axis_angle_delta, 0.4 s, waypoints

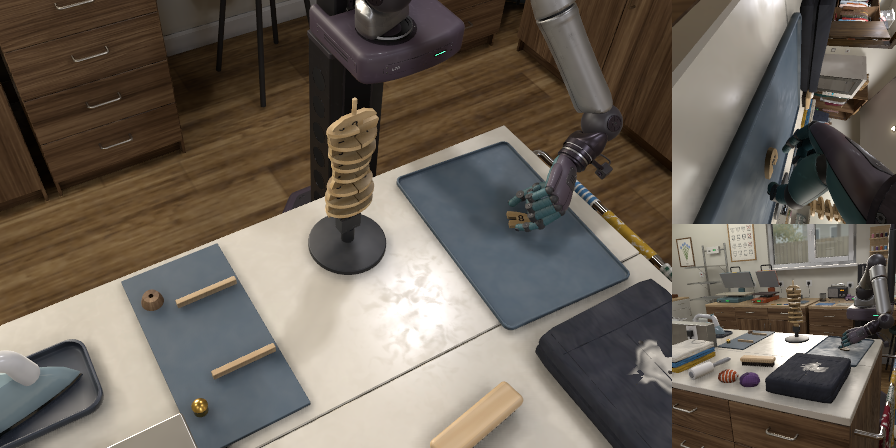R 580 -15 906, -38 -72 -58, 88 -47 0, 31, tips 15 15 124, 15 79 125, 6 44 74, -10 40 66, -22 39 60. Base. Camera 1205 -811 1950, -56 34 -75, 50 86 1

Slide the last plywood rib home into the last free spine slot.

position: 0.0 -0.1 -1.4; rotation: 0.39 0.15 -0.91 1.1; gripper: 3.1; thumb: 0.0 -0.1 0.0; index: 0.0 0.0 0.0; middle: 0.0 0.0 0.0; ring: 0.0 0.0 0.0; little: 0.0 0.0 0.0
base: 0.0 0.0 0.0
